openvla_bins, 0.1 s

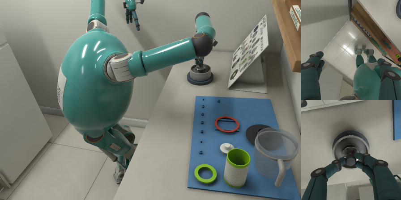R 280 -213 1330, 9 80 60, -42 57 -70, 20, tips 0 -21 146, 12 17 147, -12 17 147. L -100 -451 1424, 10 79 60, 40 52 -75, 126, tips 0 75 145, 12 -74 147, -12 -74 147. Base. Camera 767, -9 -79 -60

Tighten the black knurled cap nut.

128 128 128 128 128 128 7 128 130 127 128 127 127 128 127 127 128 128 128 128 128 128 255 128 128 128 128 128 128 128 128 128 128 128 128
